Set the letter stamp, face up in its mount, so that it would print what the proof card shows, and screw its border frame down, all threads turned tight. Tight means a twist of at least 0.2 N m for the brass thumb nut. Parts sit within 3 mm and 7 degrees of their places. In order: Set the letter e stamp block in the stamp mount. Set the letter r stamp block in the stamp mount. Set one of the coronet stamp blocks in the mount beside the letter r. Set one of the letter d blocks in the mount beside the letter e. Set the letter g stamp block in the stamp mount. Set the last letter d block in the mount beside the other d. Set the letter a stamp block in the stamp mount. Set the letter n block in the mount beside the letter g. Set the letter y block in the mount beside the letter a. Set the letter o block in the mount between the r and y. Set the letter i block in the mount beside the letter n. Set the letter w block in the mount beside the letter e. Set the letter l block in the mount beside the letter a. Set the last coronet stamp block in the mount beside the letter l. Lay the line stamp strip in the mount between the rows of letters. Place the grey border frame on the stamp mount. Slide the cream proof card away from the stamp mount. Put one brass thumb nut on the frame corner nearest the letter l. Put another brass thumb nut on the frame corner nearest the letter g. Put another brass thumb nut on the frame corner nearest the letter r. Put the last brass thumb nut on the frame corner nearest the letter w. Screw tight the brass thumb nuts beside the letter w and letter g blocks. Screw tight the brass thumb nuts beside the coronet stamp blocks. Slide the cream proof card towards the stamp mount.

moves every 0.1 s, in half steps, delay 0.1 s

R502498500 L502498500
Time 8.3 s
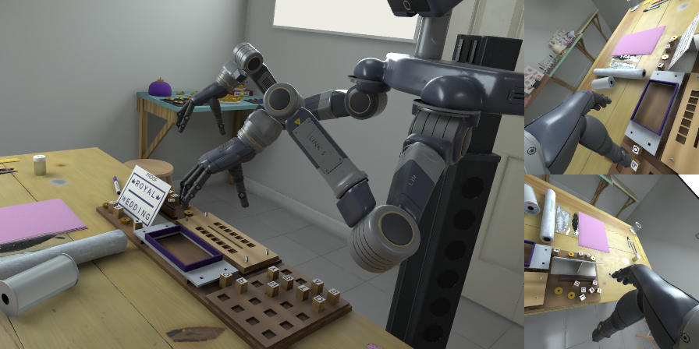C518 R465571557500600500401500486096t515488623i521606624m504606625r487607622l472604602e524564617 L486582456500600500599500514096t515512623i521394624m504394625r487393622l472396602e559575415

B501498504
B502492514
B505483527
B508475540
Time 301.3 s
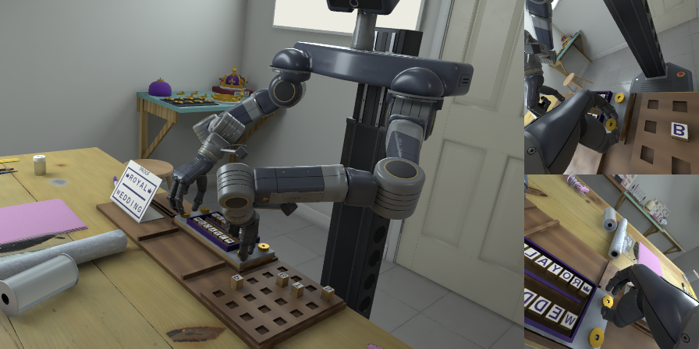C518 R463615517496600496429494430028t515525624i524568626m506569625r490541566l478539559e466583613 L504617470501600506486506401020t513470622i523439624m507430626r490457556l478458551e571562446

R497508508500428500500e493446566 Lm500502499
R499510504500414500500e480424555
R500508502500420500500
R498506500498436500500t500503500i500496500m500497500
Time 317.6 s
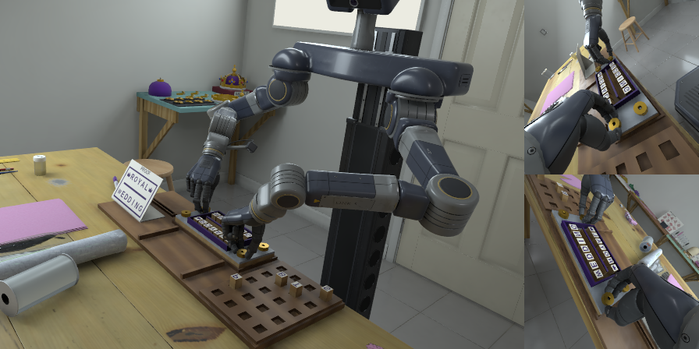C518 R474618529498600494469494405018t508529624i524563625m505561624r490542557l478541552e475577635 L502617472496600505563506422017t518469624i523436625m506437625r490457556l479458551e594568444

R504498499500524500500t515526491i497486496r500501499l500501499 L502500502500524500500
R506498499498524500500t515526490i497485495m500495498 L502500502500524500500t494479492m501507497
R509496497498522500500t515526490m501497499 L502500502500524500500
R511496498498522500500t516528490i497482494m500496500 L504500503500524500500t492478492m501505498e474490498
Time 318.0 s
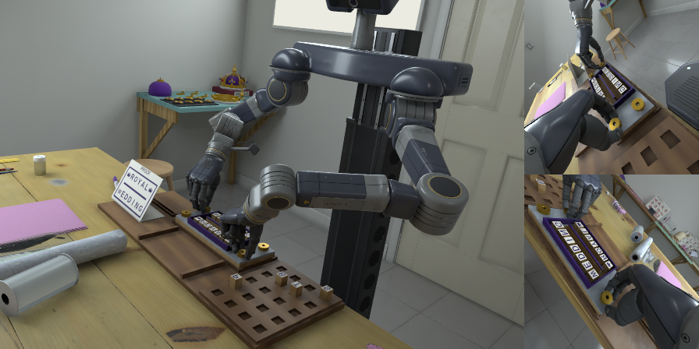C518 R473618530496600495452494413015t509530623i524564625m505556623r490543556l478542551e478583632 L502617472497600505547506412017t519469624i523436625m506439624r490457556l479458551e589567444

R511496496498520500500t509526491i498485495m500493497 L504500503500520500500
Rt510527491i497484495m500492497 L504500503500512500500t490478491
Ri497484495
Rt510520493i497486496m500496498 Lt503479493i498517494m500505499
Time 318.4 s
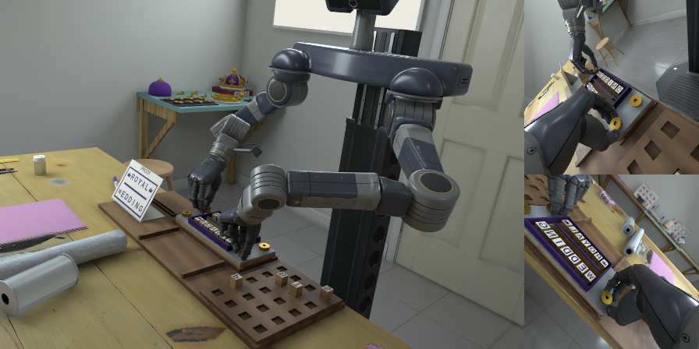C518 R473618530496600495444494418006t507536622i525563625m506553622r490543556l478542551e479587630 L502617472498600506539506408011t506465622i523436625m506441624r490457556l479458551e586566443

Rt509515495i497487496m500498499 Lt513485496i499512497m499508497
Rt508514496i497486496 Li499510497m499508497
Rt506510497i498490497m500499500 Lt510493499
Rt502503499i500497499m500499500 L509500497t509501501i499505498m500502498r500501502l500501501
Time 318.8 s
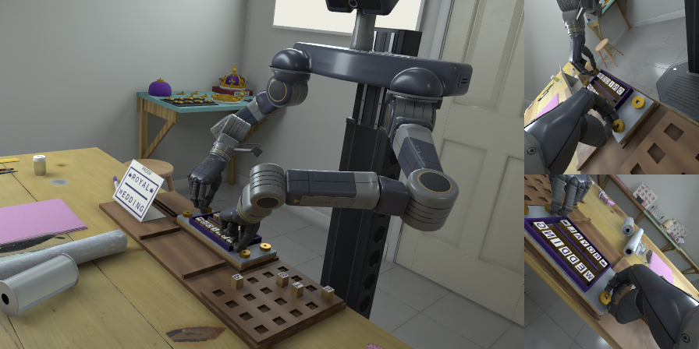C518 R473618530496600495443493418005t508537622i524563626m506551622r490543556l478542551e479587630 L501617473497600506538506408000t507453618i524441625m506443624r490457556l479458551e586566443

Rt500499500i501501500m500501500 L509496497t506513505i499497500m500494501r500502506l501502506
Rt500498500i500503500m500503500 L507492497t505521506i500491501m500489502r500501506l501502507
Rt500498500i500504500m500504500 L507488497t506522506i500490502r500501504l500501506
Rt501497500i500505500m500506501 L506488499t509521504i501493501r500500502l500500504
